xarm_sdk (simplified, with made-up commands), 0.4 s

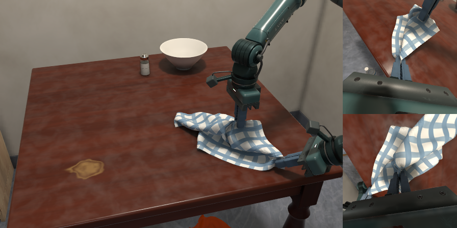R 428 -367 80, 0 2 -100, 1 -100 -2, 7. L 362 -232 30, 55 -56 -62, -72 -69 -1, 2. Camera 806 380 664, -20 -80 -56, -97 24 -1
right.set_servo_cartesian([427.7, -366.9, 80.4, -179.1, 0.1, 0.4])
right.set_gripper_position(52)
left.set_servo_cartesian([361.5, -232.2, 30.4, -179.0, -51.9, -47.1])
left.set_gripper_position(15)

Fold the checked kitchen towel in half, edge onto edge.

right.set_servo_cartesian([441.0, -327.1, 80.3, -179.3, 0.1, 0.4])
right.set_gripper_position(45)
left.set_servo_cartesian([351.0, -231.6, 31.2, -179.0, -51.9, -47.1])
left.set_gripper_position(30)
